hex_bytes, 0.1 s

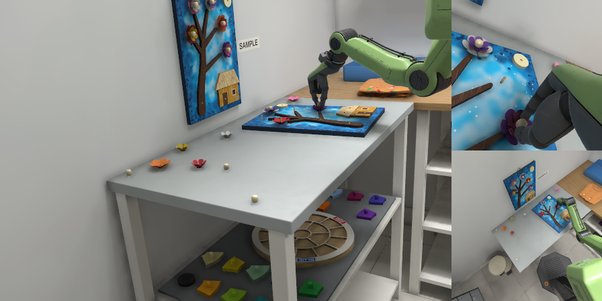R 278 331 1401, 0 100 0, -48 0 88, 4, tips 15 32 124, 16 57 126, 6 43 71, -10 40 63. Base. Camera 379, -3 32 95, 100 10 0

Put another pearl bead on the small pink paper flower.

800800800800800800FD27FF7DE7FF80080D80D800800800800800800800800800
